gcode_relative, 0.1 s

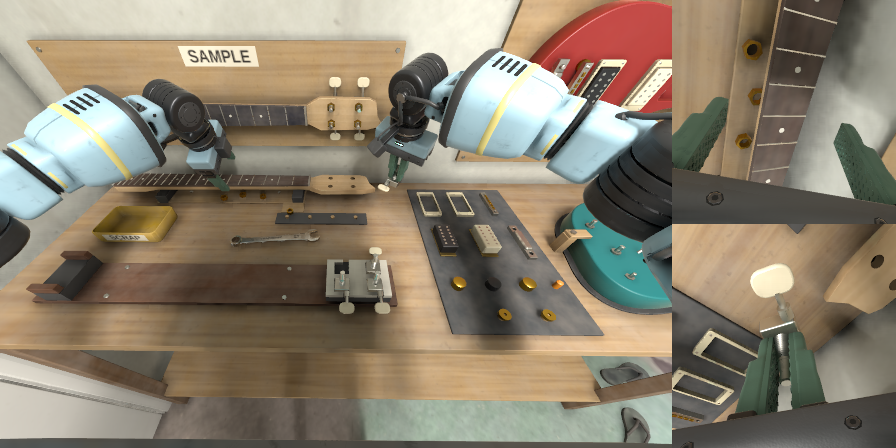R 674 -140 974, 24 -6 -97, 57 81 10, 10. L 723 287 947, 41 0 -91, 91 0 41, 85. Base. Camera 200 1 1295, 69 0 -72, 1 -100 0

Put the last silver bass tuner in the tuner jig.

T1 G91 G1 X-10.9 Y6.1 Z-0.7 A1.8 B1.9 C-7.9 S0.0
